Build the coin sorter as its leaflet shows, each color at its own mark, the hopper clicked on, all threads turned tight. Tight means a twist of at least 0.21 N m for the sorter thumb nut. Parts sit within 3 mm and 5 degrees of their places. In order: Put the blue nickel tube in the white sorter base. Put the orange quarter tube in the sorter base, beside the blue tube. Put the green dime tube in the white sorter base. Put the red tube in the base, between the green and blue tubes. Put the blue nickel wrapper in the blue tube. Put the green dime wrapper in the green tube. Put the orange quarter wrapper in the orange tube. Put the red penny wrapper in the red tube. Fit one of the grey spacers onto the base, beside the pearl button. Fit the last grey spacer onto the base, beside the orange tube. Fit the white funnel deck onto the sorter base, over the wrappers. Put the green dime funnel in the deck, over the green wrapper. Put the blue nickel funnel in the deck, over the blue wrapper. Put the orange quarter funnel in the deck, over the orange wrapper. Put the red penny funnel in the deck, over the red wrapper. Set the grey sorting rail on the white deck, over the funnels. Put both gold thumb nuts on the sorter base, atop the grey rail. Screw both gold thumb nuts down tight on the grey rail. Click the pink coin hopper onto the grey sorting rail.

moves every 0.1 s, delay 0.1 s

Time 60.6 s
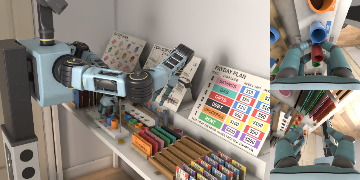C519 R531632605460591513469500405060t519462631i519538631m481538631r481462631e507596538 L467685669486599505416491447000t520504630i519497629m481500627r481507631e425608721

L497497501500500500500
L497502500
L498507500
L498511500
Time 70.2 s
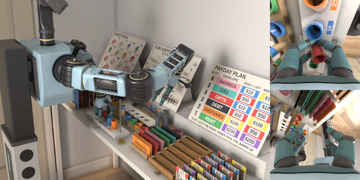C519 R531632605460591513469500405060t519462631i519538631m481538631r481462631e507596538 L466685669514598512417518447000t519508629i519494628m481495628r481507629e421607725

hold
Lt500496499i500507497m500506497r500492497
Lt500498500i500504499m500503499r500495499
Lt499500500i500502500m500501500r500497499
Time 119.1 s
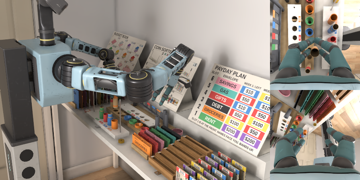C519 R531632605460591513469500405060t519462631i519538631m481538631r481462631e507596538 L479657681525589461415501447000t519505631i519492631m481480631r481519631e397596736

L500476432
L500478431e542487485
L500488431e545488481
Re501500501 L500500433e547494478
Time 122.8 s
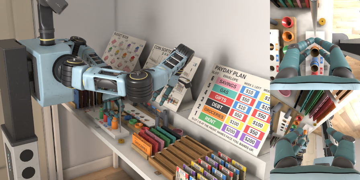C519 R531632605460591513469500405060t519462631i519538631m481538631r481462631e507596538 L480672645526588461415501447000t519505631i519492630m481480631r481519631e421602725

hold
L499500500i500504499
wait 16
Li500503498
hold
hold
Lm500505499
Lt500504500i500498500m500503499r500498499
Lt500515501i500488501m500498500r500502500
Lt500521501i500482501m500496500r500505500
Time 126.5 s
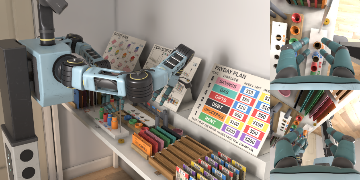C519 R531632605460591513469500405060t519462631i519538631m481538631r481462631e507596538 L479664654534588468429501430028t519522631i519478631m481479630r481521630e414598730

L493494556500457500500r500502501e463496516
L493498557500456500500t500501500i500499500e465500513
L493499557500456500500e467502511
L493499557500456500500e470502509
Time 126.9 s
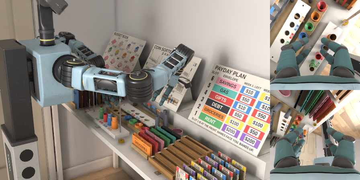C519 R531632605460591513469500405060t519462631i519538631m481538631r481462631e507596538 L478662671544588485467501406031t519523631i519477631m481477631r481523631e402597735

L493500557500456500500e475503506
L493500558501455500500e479503505
L494501558501455500500e485501503
L494500558501455500500
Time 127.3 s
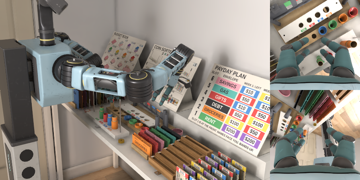C519 R531632605460591513469500405060t519462631i519538631m481538631r481462631e507596538 L476662689546588506512500401031t519523631i519476631m481477631r481523631e395598736

L494500558501455500500
L494500558500455500500
L495502555500457500500
L496507545501465500500
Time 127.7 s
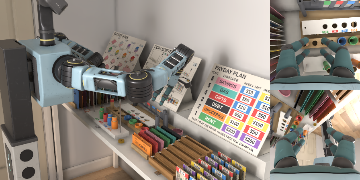C519 R531632605460591513469500405060t519462631i519538631m481538631r481462631e507596538 L474662707539589526556500417031t519523631i519476631m481477631r481523631e392598737

L496511532501475500500
L497511518
hold
hold
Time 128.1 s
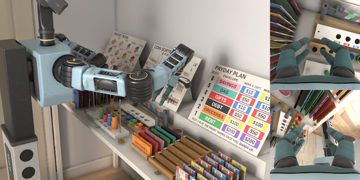C519 R531632605460591513469500405060t519462631i519538631m481538631r481462631e507596538 L473665715532588534572500431031t519523631i519476631m481477631r481523631e392600737

L499501501
hold
hold
L499508500
L499516499
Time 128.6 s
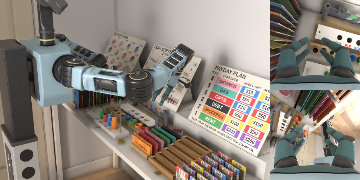C519 R531632605460591513469500405060t519462631i519538631m481538631r481462631e507596538 L473666716532588534572500431031t519523631i519476631m481477631r481523631e392600737

L499521499
L499521499t500495500i500506500m500504501r500494500
L499516500
Lt500495500i500506500m500504500r500494500
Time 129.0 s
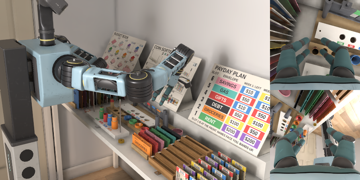C519 R531632605460591513469500405060t519462631i519538631m481538631r481462631e507596538 L473672715532588534572501431024t519520631i519480631m481479631r481519631e393603736

L499504500t500495500i500506500m500505500r500494500
Lt500495500i500506500m500505500r500494500
Lt500495500i500506500m500505500r500494500
Lt500495500i500506500m500500499r500500499
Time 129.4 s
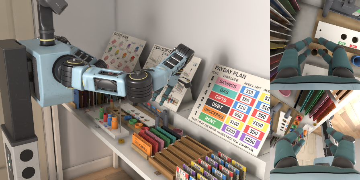C519 R531632605460591513469500405060t519462631i519538631m481538631r481462631e507596538 L473673715532588534572500431011t519514631i519487631m481482632r481515632e393603736

Lt500495500i500506500m500500499r500500499
Lt500495500i500506500
Lt500495500i500506500
Lt500495500
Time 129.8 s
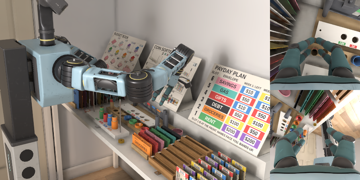C519 R531632605460591513469500405060t519462631i519538631m481538631r481462631e507596538 L473673715532588534572500431000t519508631i519493631m481481631r481516631e393603736

Lt500499499i500503498m500504499r500496498
L499498500t500498498i500505497m500505498r500494498
L499493500
L499486500t500498499m500505499
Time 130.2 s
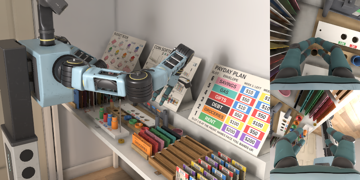C519 R531632605460591513469500405060t519462631i519538631m481538631r481462631e507596538 L473673716532588534572500431000t519507630i519495631m481482631r481515631e393603736

L499482500
L499482499
hold
L499493499
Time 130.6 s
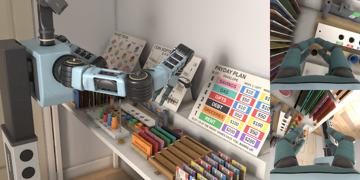C519 R531632605460591513469500405060t519462631i519538631m481538631r481462631e507596538 L473668715532588534572500431000t519508631i519495631m481482631r481515631e392601737

L499497500
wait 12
Li500503498
Lt500499499
hold
hold
hold
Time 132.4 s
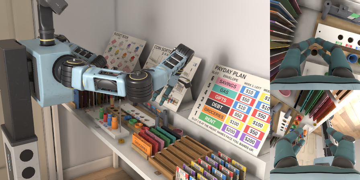C519 R531632605460591513469500405060t519462631i519538631m481538631r481462631e507596538 L473667715532588534572500431000t519508630i519495630m481482631r481515631e392601737

Lt500498500i500504499
L499499500500499500500
L498494496500496500500
L497487490500491500500e513494498
L495481479500483500500
L493479469499474500500
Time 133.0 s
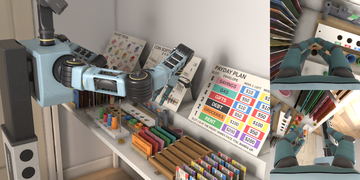C519 R531631605460591513469500405060t519462631i519538631m481538631r481462631e507596538 L472665713529588536577500437000t519508631i519495631m481482631r481515631e395600736

L492479461499467501500
L491479457499463501500
L491479455499461501500e556497477
L491479455500460501500e556487474
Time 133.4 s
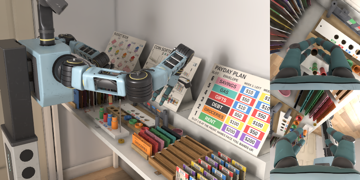C519 R531632605460591513469500405060t519462631i519538631m481538631r481462631e507596538 L470658701515589543595500468000t519508631i519495631m481482631r481515631e409600732

L490480454500460501500e554480471
Re501502502 L490481455500460502500e549475469
L490485456499461502500e543473468
L490489456499461502500e537473469
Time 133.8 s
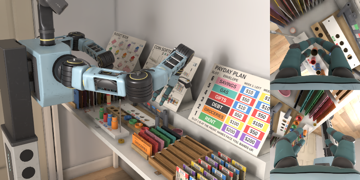C519 R531632605460591513469500405060t519462631i519538631m481538631r481462631e507596538 L467653688495589545600501509000t519508631i519495631m481482631r481515631e424593724

L490495457499461502500e533475468
L490501458499462502500e529478468
L492510468499470501500e522481473
L495517480e515486480
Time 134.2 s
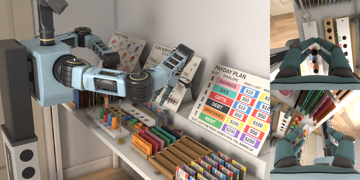C519 R531632605460591513469500405060t519462631i519538631m481538631r481462631e507596538 L464652675478589539589503545000t519508631i519495631m481482631r481515631e434586714

L497517491499490500500e509491487
L498512497
hold
hold
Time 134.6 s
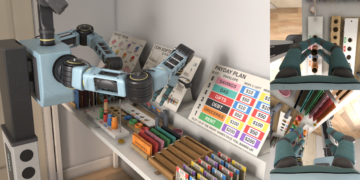C519 R531632605460591513469500405060t519462631i519538631m481538631r481462631e507596538 L464657672474589537585503553000t519508631i519495631m481482631r481515631e436584712

hold
hold
L499502500
L499505499
L499507499
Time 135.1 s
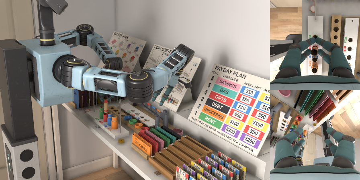C519 R531632605460591513469500405060t519462631i519538631m481538631r481462631e507596538 L464657672474590536585503553000t519508631i519495631m481482631r481515631e436584711

L499508499
L499507500
L498507500
hold
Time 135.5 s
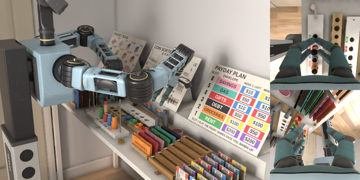C519 R531632605460591513469500405060t519462631i519538631m481538631r481462631e507596538 L464660672474590536585503553000t519508631i519495631m481482631r481515631e437585711

hold
hold
hold
hold
L499507502499500500500
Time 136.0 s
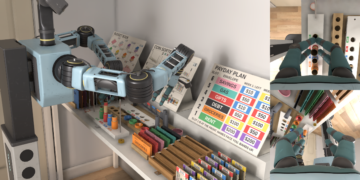C519 R531632605460591513469500405060t519462631i519538631m481538631r481462631e507596538 L464661672474590536585503553000t519508631i519495631m481482631r481515631e437586711

L498515503498500500500
L498525503
L498530502
L498528501
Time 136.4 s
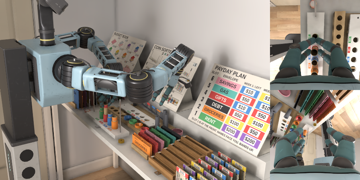C519 R531632605460591513469500405060t519462631i519538631m481538631r481462631e507596538 L464667673474590535585504553000t519508631i519495631m481482631r481515631e437589711

L499522500
L499513500
L499507500
hold
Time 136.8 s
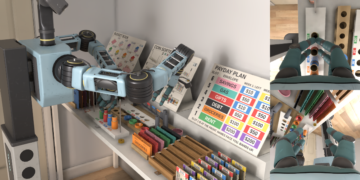C519 R531632605460591513469500405060t519462631i519538631m481538631r481462631e507596538 L464672672474590535585504553000t519508631i519495631m481482631r481515631e438592711

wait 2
Lt500498499i500503498
Lt500502500i500499499m500503499r500498499
Lt500509500i500490500m500499500r500503500
Lt500513500i500485500m500497500r500506500
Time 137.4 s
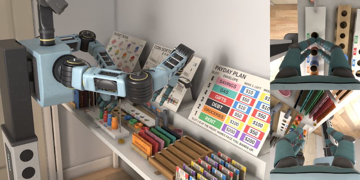C519 R531632605460591513469500405060t519462631i519538631m481538631r481462631e507596538 L464673672474590535585504553002t519511631i519492630m481482631r481516631e438592711

Li500486501m500496500r500506500
hold
hold
hold
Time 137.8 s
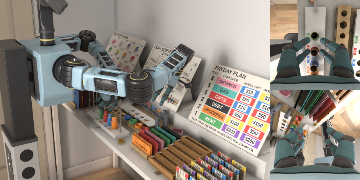C519 R531632605460591513469500405060t519462631i519538631m481538631r481462631e507596538 L464673672474590535585504553026t519521631i519479631m481478631r481522631e438592711

L498499500
L498494500
L500487500499500499500t500502500i500498500m500499500r500502500
L510478497497498497500
L523472493494497493500i500498500m500499500
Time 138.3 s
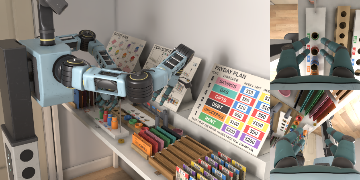C519 R531632605460591513469500405060t519462631i519538631m481538631r481462631e507596538 L464670672475591534585504553029t519523631i519478631m481477631r481523631e437590711

L541475487490495489500
L554483482486493485500
L564491479484492483500
L568497477482491481500
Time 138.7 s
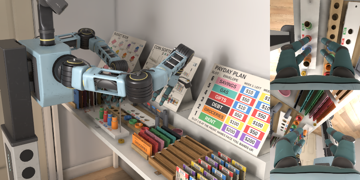C519 R531632605460591513469500405060t519462631i519538631m481538631r481462631e507596538 L479664667485596521581500558031t519523631i519477631m481477631r481524631e438589710

L569499477481491481500
L570501477480492481500
L570502477480492481500
L570502477479492481500
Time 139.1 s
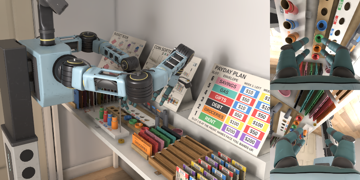C519 R531632605460591513469500405060t519462631i519538631m481538631r481462631e507596538 L501664660502600501575498566031t519523631i519477631m481477631r481524631e441594706

L570503477479492481500
L567504478480493482500
L554508483483494485500
L537512488488496489500
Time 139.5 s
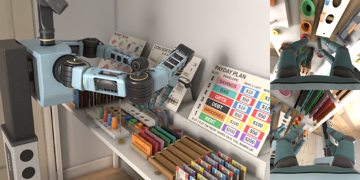C519 R531632605460591513469500405060t519462631i519538631m481538631r481462631e507596538 L522665653519597482570500571031t519523631i519477631m481477631r481524631e445601699

L520512494
hold
hold
hold
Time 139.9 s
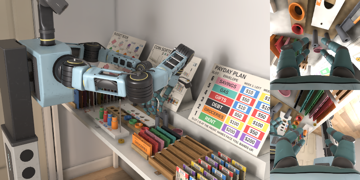C519 R531632605460591513469500405060t519462631i519538631m481538631r481462631e507596538 L528668651524594477569500573031t519523631i519477631m481477631r481524631e445604696

hold
hold
L498508500
L498516500
L498522500
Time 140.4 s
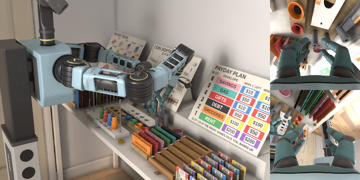C519 R531632605460591513469500405060t519462631i519538631m481538631r481462631e507596538 L528669651525594477569500573031t519523631i519477631m481477631r481524631e445605696

L498521500t500496500i500505500m500505500r500495500
L498516500
Lt500496500i500505500m500505500r500495500
Lt500496500i500505500m500505500r500495500
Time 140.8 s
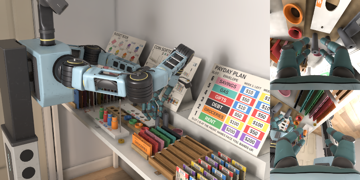C519 R531632605460591513469500405060t519462631i519538631m481538631r481462631e507596538 L528675651525594477569500573023t519520631i519480631m481481631r481520631e445608695

L498501501t500496500i500505500m500505500r500495500
Lt500496500i500505500m500505500r500495500
Lt500496501i500505500m500500499r500501500
Lt500496501i500505500r500501500
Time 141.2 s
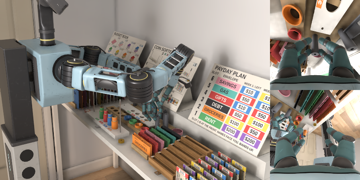C519 R531632605460591513469500405060t519462631i519538631m481538631r481462631e507596538 L528676651525594477569500573013t519515631i519486631m481483632r481517632e445608695

Lt500495500i500505500m500500499
Lt500494500i500505500
Lt500494500i500505500m500500501
Lt500494500i500505500
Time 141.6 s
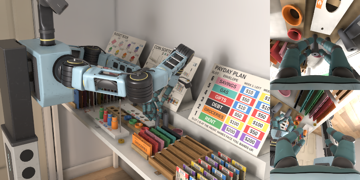C519 R531632605460591513469500405060t519462631i519538631m481538631r481462631e507596538 L528676651525594477569500573001t519509631i519491631m481483631r481518632e445608695

L498498500t500498498i500504498m500504499r500494498
L498492500t500496496i500508495m500510496r500489496
L498484500t500499498i500504497m500505498r500494498
L499480500
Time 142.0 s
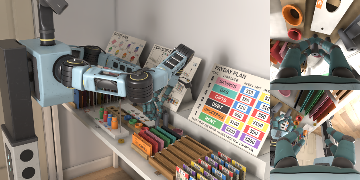C519 R531632605460591513469500405060t519462631i519538631m481538631r481462631e507596538 L528675651525594477569500573000t519507630i519494630m481484631r481516631e445607695

L499480500
L499485500
hold
L498496500
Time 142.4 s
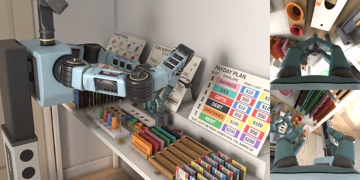C519 R531632605460591513469500405060t519462631i519538631m481538631r481462631e507596538 L528670651525594477568500573000t519507630i519494630m481483631r481516631e445605696

hold
hold
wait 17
L497498501
L491490505500501500500
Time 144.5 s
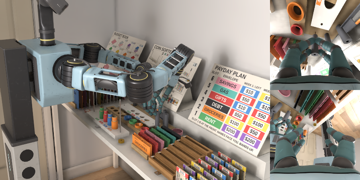C519 R531632605460591513469500405060t519462631i519538631m481538631r481462631e507596538 L528669651525594477569500573000t519507630i519494630m481483631r481516631e445605696

L482481511500502500500
L469473521500504500500
L456469529500506500500
L447468535500507500500
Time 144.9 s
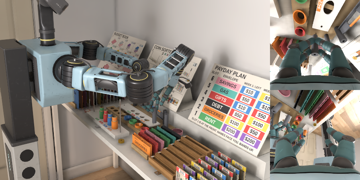C519 R531632605460591513469500405060t519462631i519538631m481538631r481462631e507596538 L521663656525594476571499571000t519507630i519494630m481483631r481516631e440601706

L442468537500508500500
L441467537500508501500e454481549
L441467537499508501500
L441467538500508501500i500503499
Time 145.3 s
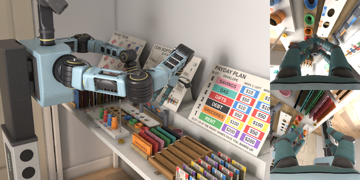C519 R531632605460591513469500405060t519462631i519538631m481538631r481462631e507596538 L504653667524594475576498565000t519507630i519494630m481483631r481516631e426595722

L440468538500508501500
L440468538500509502500
L440468538500509502500
L441468538500509502500
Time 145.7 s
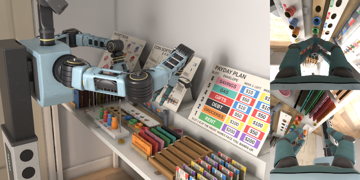C519 R531632605460591513469500405060t519462631i519538631m481538631r481462631e507596538 L486643678521594473581498559000t519507630i519494630m481483631r481516631e408591733

L441468538500508501500
L441468537500508501500
L441468537500508501500
L440469537500509502500
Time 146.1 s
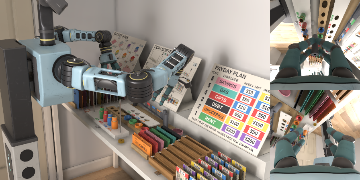C519 R531632605460591513469500405060t519462631i519538631m481538631r481462631e507596538 L468634689519594471585498552000t519507630i519494630m481483631r481516631e388590737

L441469538500509502500
L441470538500509502500
L443473536500508501500
L457489526500506501500
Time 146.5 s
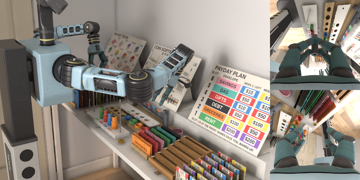C519 R531632605460591513469500405060t519462631i519538631m481538631r481462631e507596538 L451625700516594470590499544000t519507630i519494630m481483631r481516631e369590736

L473505516
L487512507
hold
hold
